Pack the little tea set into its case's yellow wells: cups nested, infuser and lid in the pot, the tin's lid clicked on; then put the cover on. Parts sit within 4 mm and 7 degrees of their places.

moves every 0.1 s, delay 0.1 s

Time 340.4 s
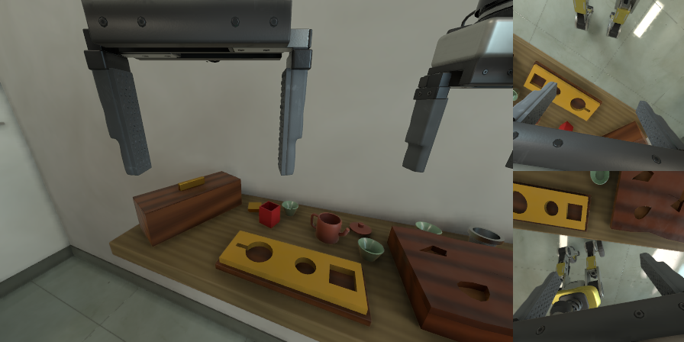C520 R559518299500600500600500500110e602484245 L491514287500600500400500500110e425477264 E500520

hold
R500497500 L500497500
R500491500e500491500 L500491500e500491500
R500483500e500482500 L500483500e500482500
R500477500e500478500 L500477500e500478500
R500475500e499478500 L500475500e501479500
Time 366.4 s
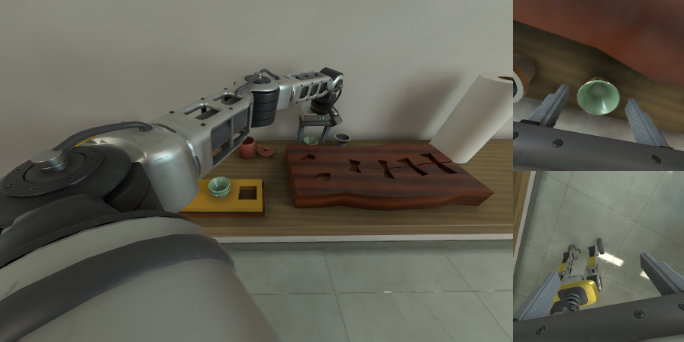C541 R594510230500600500564500423110e579476163 L551594398499599514400500492078e500535341 E550541

L501500500
L500500500500500500465
hold
L500500500
hold
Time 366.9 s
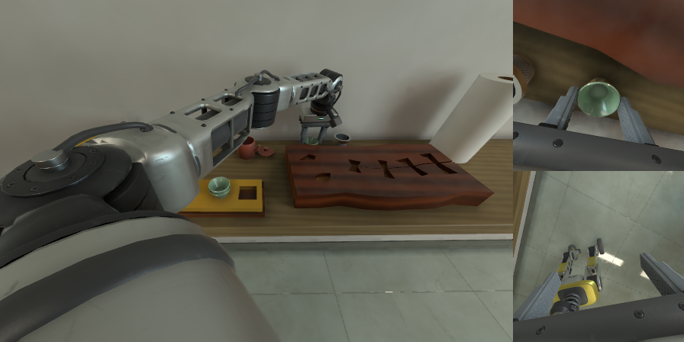C541 R594510230500600500564500423110e579476163 L551595398499599514400500492055e500535341 E550541

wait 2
L500489500
L500475499
L498462498500499500500
L494456496500497500500
L486466489500494500500
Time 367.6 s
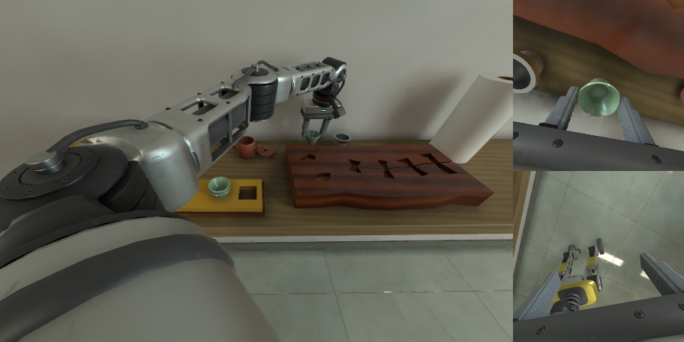C541 R594510230500600500564500423110e579476163 L551585398499599514400500492054e499530341 E550541

L477480482500491500500
L471488477500488500500e451489512
L466492471499485500500
L462495466499483500500
L459496465499482500500
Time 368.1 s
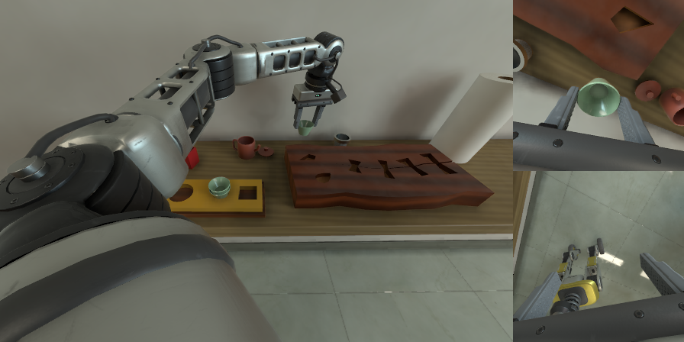C541 R594510230500600500564500423110e579476163 L538573388496599514404500473054e476523347 E550541

L459496466499482500500
L459496466499482500500
L459496465499482500500
L459496465499482500500
L460496465499482500500
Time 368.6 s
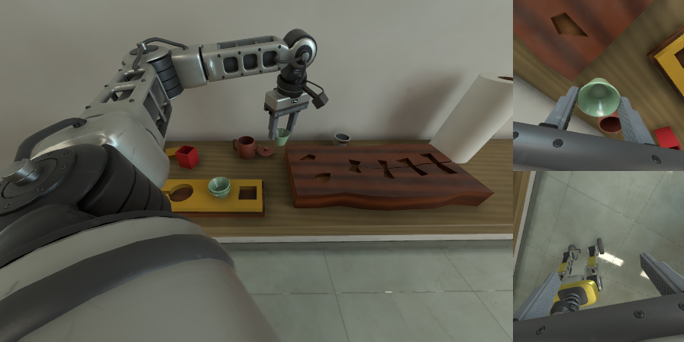C541 R594510230500600500564500423110e579476163 L516571369493599512418501443054e450525346 E550541

L460496465499482501500
L460496465499481501500
L459496466499481500500
L459496465499482500500
L460497465499482500500
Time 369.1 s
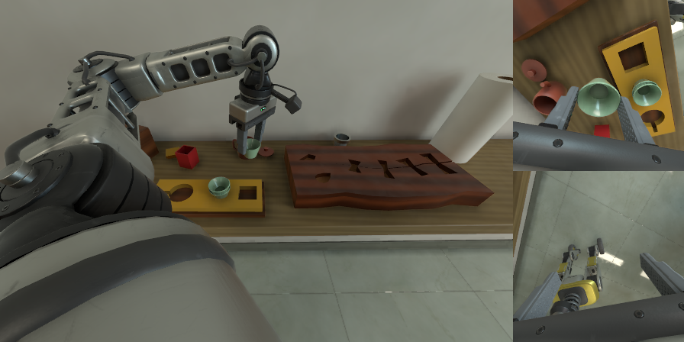C541 R594510230500600500564500423110e579476163 L494568350489599509442501419054e429529338 E550541

L463501468499483501500
L471513475499487501500e475514478
L481523483499492500500e481513480
L491524492499496500500e487508487
L498518498e496501495
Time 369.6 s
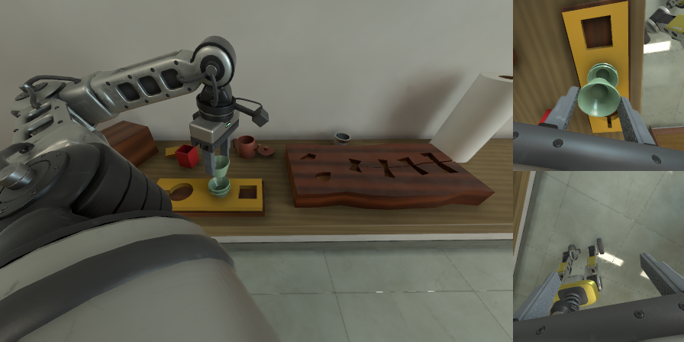C541 R594509230500600500564500423110e579476163 L477571336487599505464500407054e414535326 E550541

L500509500e500500499
hold
hold
hold
L500505500
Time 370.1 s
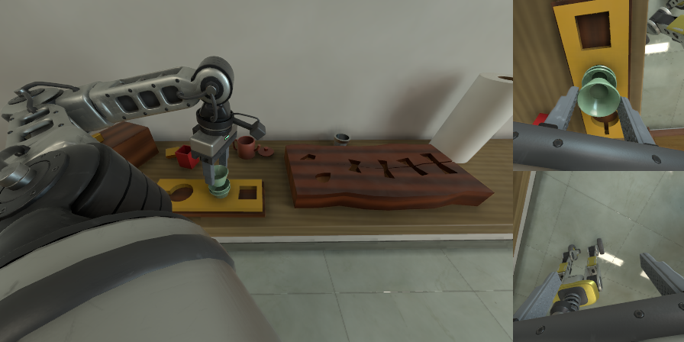C541 R594510230500600500564500423110e579476163 L476577334487599504466500406054e413536325 E550541

L500510500
L499512500
L499511500
L500510500
L500509500
